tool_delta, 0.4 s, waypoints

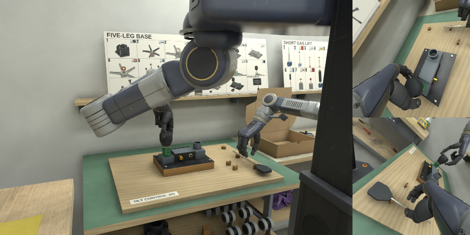R 312 377 971, 1 100 0, -93 0 -36, 21, tips 15 29 124, 23 65 125, 6 65 125, -10 41 66, -21 39 59. L -39 286 934, -4 97 -23, -20 -23 -95, 62, tips 15 -9 125, 24 -85 126, 7 -85 125, -10 -40 66, -22 -39 60. Base. Camera 448, 0 22 97, 100 -1 0

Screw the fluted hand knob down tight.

R500499500500500501499t500499500i500499500m500499500r500500499l500500500 L499500501497526398496t500498500i500501500m500502500r500500500l500500500 B500500500
